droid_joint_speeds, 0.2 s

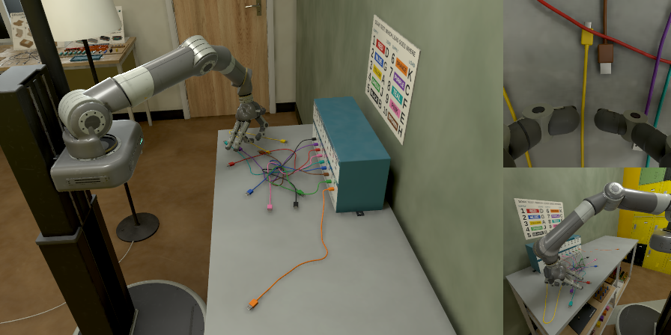R joints -34 74 35 62 146 -77 62, 535 486 31, 15 -22 -97, -79 -62 2, 13, tips 0 -19 158, 30 125 157, 0 17 160, -30 124 158. Torso joints 890. Base. Camera 510 -1015 893, 0 83 -55, 100 -4 -5

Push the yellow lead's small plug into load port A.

[0.05, 0.14, -0.04, -0.08, -0.09, 0.11, -0.10, 0.92, 0.000, 0.000, 0.000, 0.000, 0.000, 0.000, 0.000, 0.000, 0.000, 0.000, 0.000, 0.000, 0.000, 0.000, 0.000, 0.00]
